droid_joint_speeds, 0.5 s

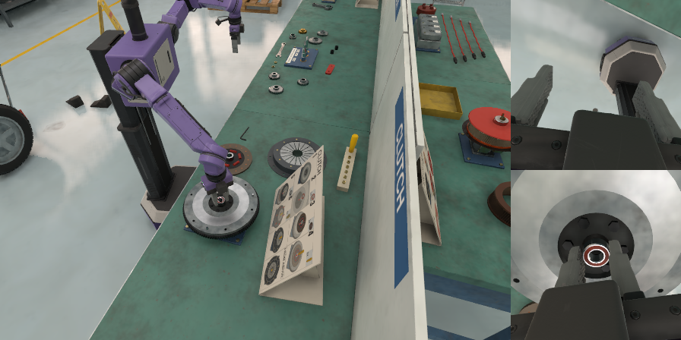R joints 139 41 -18 73 -2 -65 43, 477 -598 92, 0 0 -100, -82 -58 1, 31. L joints 170 79 22 120 -36 -116 72, 402 366 211, 0 0 -100, 0 -100 0, 94. Torso joints 760. Base. Camera 688 -1233 927, -9 68 -73, 99 10 -2

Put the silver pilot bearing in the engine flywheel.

[-0.04, 0.01, 0.02, -0.01, -0.01, 0.03, -0.01, 1.00, 0.00, -0.01, 0.00, 0.00, 0.00, 0.01, 0.00, 0.00, 0.000, 0.000, 0.000, 0.000]
